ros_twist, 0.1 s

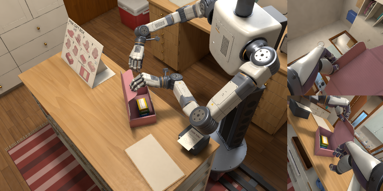R 466 -289 976, 14 21 -97, 54 80 26, 34, tips 15 23 124, 21 71 125, 4 72 125, -12 72 122, -27 74 109. L 564 -72 1085, 88 -11 -46, -44 17 -88, 0, tips 15 -39 124, 21 -52 126, 4 -51 126, -13 -49 122, -27 -49 110. Base. Camera 732 832 2092, -15 -62 -77, -95 32 -7

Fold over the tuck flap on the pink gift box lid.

right_twist: {linear: {x: 0.000, y: 0.000, z: 0.000}, angular: {x: 0.00, y: 0.00, z: 0.00}}
right_gripper: {position: 0.033}
right_thumb: {thumb_x: 0.000, thumb_y: 0.000, thumb_z: 0.000}
right_index: {index_x: 0.000, index_y: 0.000, index_z: 0.000}
right_middle: {middle_x: 0.000, middle_y: 0.000, middle_z: 0.000}
right_ring: {ring_x: 0.000, ring_y: 0.000, ring_z: 0.000}
right_little: {little_x: 0.000, little_y: 0.000, little_z: 0.000}
left_twist: {linear: {x: -0.006, y: -0.001, z: -0.040}, angular: {x: -0.03, y: -0.70, z: -0.01}}
left_gripper: {position: 0.000}
left_thumb: {thumb_x: 0.000, thumb_y: 0.000, thumb_z: 0.000}
left_index: {index_x: 0.000, index_y: 0.000, index_z: 0.000}
left_middle: {middle_x: 0.000, middle_y: 0.000, middle_z: 0.000}
left_ring: {ring_x: 0.000, ring_y: 0.000, ring_z: 0.000}
left_little: {little_x: 0.000, little_y: 0.000, little_z: 0.000}
cmd_vel: {linear: {x: 0.000, y: 0.000}, angular: {z: 0.00}}
